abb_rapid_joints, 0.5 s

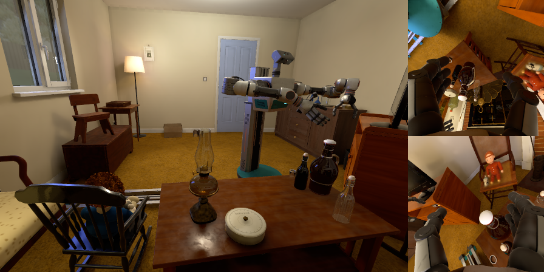R joints 118 84 -124 122 -95 18 -56, 548 -281 501, 74 53 -42, 34 -82 -45, 114, tips 0 -66 146, 23 65 147, 0 66 147, -23 65 147. L joints 83 48 -73 122 95 -88 -87, 531 176 456, 3 -26 -97, 95 32 -6, 98, tips 0 61 146, 23 -55 147, 0 -55 147, -23 -56 147. Torso joints 543. Base. Camera 916 -1456 652, -75 60 -28, 62 78 2
T_ROB_R: MoveAbsJ [117.6,84.1,-124.1,122.0,-95.2,17.6,-55.7], vmax, fine, tool0;
T_ROB_R: g_MoveTo 114.3;
T_ROB_R: Set_thumb [0.0,-66.2,146.0];
T_ROB_R: Set_index [23.0,65.3,147.1];
T_ROB_R: Set_middle [0.0,65.9,147.4];
T_ROB_R: Set_ring [-23.0,65.1,147.2];
T_ROB_L: MoveAbsJ [83.4,48.1,-72.5,121.9,95.4,-88.0,-87.1], vmax, fine, tool0;
T_ROB_L: g_MoveTo 98.3;
T_ROB_L: Set_thumb [0.0,60.8,145.7];
T_ROB_L: Set_index [23.0,-55.3,146.9];
T_ROB_L: Set_middle [0.0,-55.1,146.9];
T_ROB_L: Set_ring [-23.0,-56.3,147.2];
Set_torso [542.8];
Set_base [0.0,0.0,0.0];

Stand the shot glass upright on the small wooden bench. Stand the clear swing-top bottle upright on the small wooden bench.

T_ROB_R: MoveAbsJ [107.0,80.3,-123.0,111.0,-99.4,8.4,-60.0], vmax, fine, tool0;
T_ROB_R: g_MoveTo 108.3;
T_ROB_R: Set_thumb [0.0,-61.7,146.5];
T_ROB_R: Set_index [23.0,60.6,147.6];
T_ROB_R: Set_middle [0.0,61.6,147.9];
T_ROB_R: Set_ring [-23.0,60.3,147.7];
T_ROB_L: MoveAbsJ [75.6,36.1,-80.4,117.2,81.3,-82.8,-78.6], vmax, fine, tool0;
T_ROB_L: g_MoveTo 74.2;
T_ROB_L: Set_thumb [0.0,47.2,145.8];
T_ROB_L: Set_index [23.0,-42.8,146.9];
T_ROB_L: Set_middle [0.0,-42.7,146.9];
T_ROB_L: Set_ring [-23.0,-43.6,147.1];
Set_torso [543.9];
Set_base [-0.1,-0.1,0.0];
